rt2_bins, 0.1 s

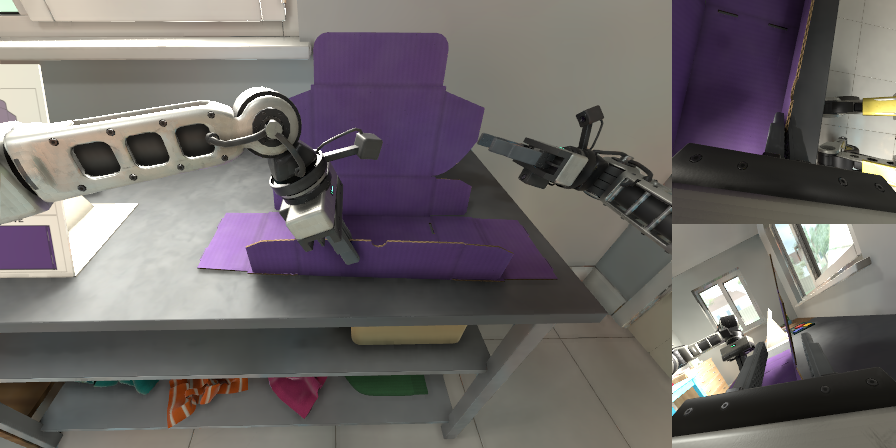R 541 -346 142, 31 92 23, 94 -26 -24, 46. L 411 -79 55, -7 -43 -90, -98 19 -2, 3. Base. Head -9 40. Camera 124 -13 353, 76 -12 -64, -16 -99 0

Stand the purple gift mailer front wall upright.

0 137 120 117 106 127 121 141 128 128 128 128 128 128 255 128 128 128 128 128
